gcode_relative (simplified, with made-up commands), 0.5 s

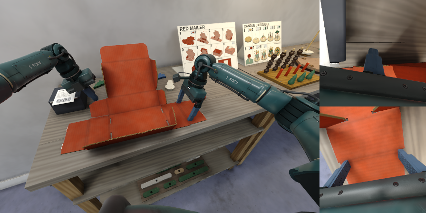R 516 -254 17, 0 26 -97, 100 1 0, 110. L 656 118 54, 4 -33 -94, 0 -94 33, 0. Base. Camera 109 -23 410, 74 -21 -64, -28 -96 0

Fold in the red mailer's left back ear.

T1 G91 G1 X0.1 Y-1.0 Z-5.9 A0.1 B0.0 C-0.2 S110.0
T2 G91 G1 X0.0 Y-2.5 Z-7.5 A-0.1 B0.2 C-0.1 S0.0
